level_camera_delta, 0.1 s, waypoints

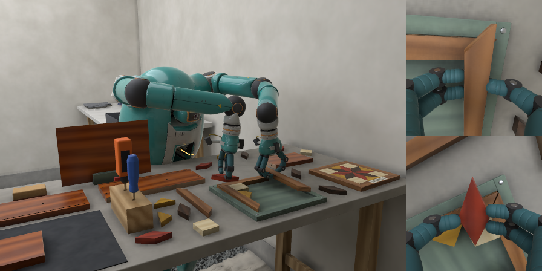R 69 366 1050, -13 99 -2, -10 1 99, 29, tips 0 -25 130, 12 21 131, -12 21 131. L 247 395 1140, 14 99 8, 87 -16 47, 23, tips 0 22 129, 12 -18 130, -12 -18 130. Base. Camera 432, 0 21 98, 100 1 0

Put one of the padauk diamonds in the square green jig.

R500499501501501500486t500513493i500490495m500490495 L520508493500500500485t500489495i500512494m500512493 B500500500
